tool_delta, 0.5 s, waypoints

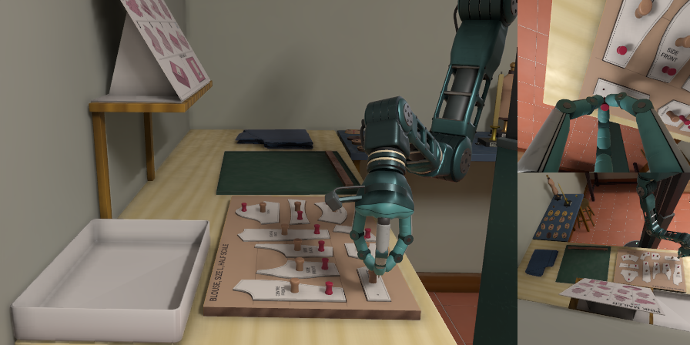R 201 379 806, 0 100 1, 20 -1 98, 5, tips 0 -9 152, 10 6 151, -10 6 151. Base. Camera 455, 0 27 96, 100 0 0

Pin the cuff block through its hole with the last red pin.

R499499522500500500495t500508496i490494494m510494494 B500500500
